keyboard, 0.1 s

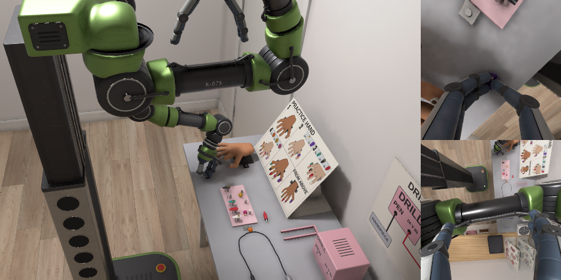R 12 393 806, 0 100 0, 98 0 22, 126, tips 0 -75 146, 12 74 147, -12 74 147. L 24 1218 1213, 0 100 0, -70 0 -71, 1, tips 0 9 145, 12 -9 146, -12 -9 147. Base. Camera 2021, 2 65 76, 100 -3 0

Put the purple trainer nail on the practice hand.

L> d1 r1 s8 i2 e2 l3 x1
